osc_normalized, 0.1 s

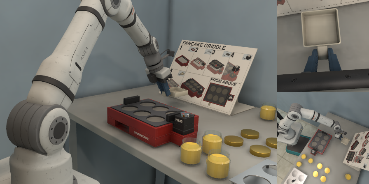R 748 79 72, 43 -14 -89, -31 -95 0, 21. Base. Camera -349 -590 414, 78 58 -26, 60 -80 2

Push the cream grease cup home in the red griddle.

[-0.124, -0.008, 0.055, 0.001, -0.002, 0.031, 0.99, 0.000, 0.000, 0.000]
